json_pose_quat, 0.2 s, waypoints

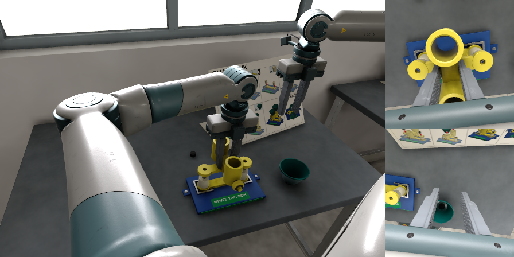R 471 -408 206, 0 0 -100, -33 -94 0, 42. L 477 -159 107, 0 0 -100, -33 -94 0, 33. Camera 116 246 638, 63 -48 -61, -59 -81 3
{"right": {"position": [0.471, -0.408, 0.206], "rotation": [0.000, 0.986, -0.168, 0.000], "gripper": 0.042}, "left": {"position": [0.477, -0.159, 0.107], "rotation": [0.002, -0.986, 0.167, 0.000], "gripper": 0.033}}

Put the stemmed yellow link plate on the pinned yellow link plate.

{"right": {"position": [0.471, -0.407, 0.206], "rotation": [0.001, 0.986, -0.168, 0.000], "gripper": 0.043}, "left": {"position": [0.477, -0.159, 0.097], "gripper": 0.024}}
